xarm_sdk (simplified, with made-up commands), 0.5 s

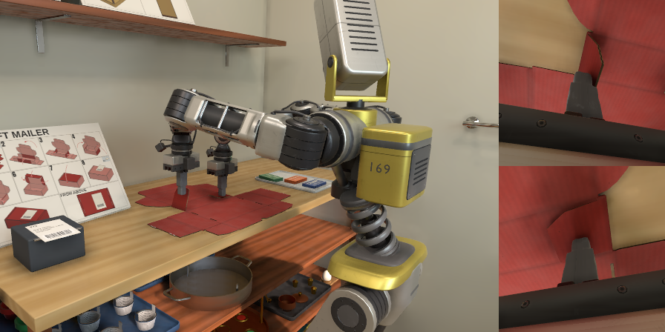R 557 -92 880, 0 0 -100, 0 -100 0, 0. L 556 97 926, 0 1 -100, 0 -100 -1, 0. Base. Camera -362 889 1274, 62 -76 -21, -77 -64 3
right.set_servo_cartesian([557.4, -92.3, 880.2, -179.9, -0.2, 0.1])
right.set_gripper_position(0)
left.set_servo_cartesian([556.3, 97.1, 925.6, -179.6, -0.1, 0.0])
left.set_gripper_position(0)
base.move(0.0, 0.0, 0.0)

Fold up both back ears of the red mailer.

right.set_servo_cartesian([557.1, -92.6, 867.2, -180.1, 0.1, 0.1])
left.set_servo_cartesian([557.9, 61.6, 876.4, -180.0, -0.1, 0.0])
base.move(-0.1, 0.1, 0.0)
